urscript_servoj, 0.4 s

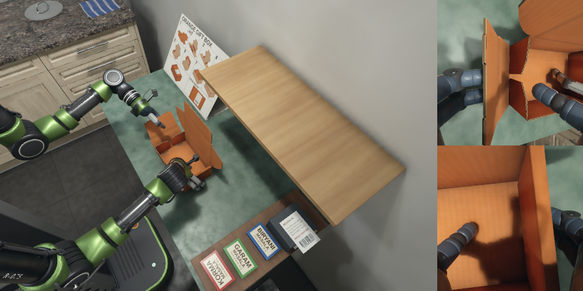R joints -14 -5 95 35 -62 85, 512 -76 22, 44 -5 -90, 0 -100 6, 80, tips 0 -50 145, 12 48 147, -12 48 147. L joints 14 -5 102 67 -90 74, 502 155 112, 39 -39 -83, -4 -91 40, 46, tips 0 32 129, 12 -31 130, -12 -31 130. Torso joints 788. Base. Camera 349 -474 925, 30 44 -85, 83 -55 1
servoj([-0.2509, -0.0931, 1.6641, 0.6044, -1.0748, 1.4855]) # right
rq_move(93) # right
set_thumb([0.000, -0.050, 0.145]) # right
set_index([0.012, 0.048, 0.147]) # right
set_middle([-0.012, 0.048, 0.147]) # right
servoj([0.2476, -0.0901, 1.7881, 1.1768, -1.5713, 1.2896]) # left
rq_move(163) # left
set_thumb([0.000, 0.032, 0.129]) # left
set_index([0.012, -0.031, 0.130]) # left
set_middle([-0.012, -0.031, 0.130]) # left
set_torso([0.788])
set_base([0.000, 0.000, 0.0000])

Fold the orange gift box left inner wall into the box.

servoj([-0.2654, -0.0865, 1.6421, 0.5736, -1.0661, 1.4995]) # right
rq_move(81) # right
set_thumb([0.000, -0.055, 0.146]) # right
set_index([0.012, 0.047, 0.146]) # right
servoj([0.2778, 0.0603, 1.5512, 0.9343, -1.7639, 1.2617]) # left
rq_move(162) # left
set_middle([-0.012, -0.031, 0.129]) # left
set_base([0.000, 0.000, -0.0002])
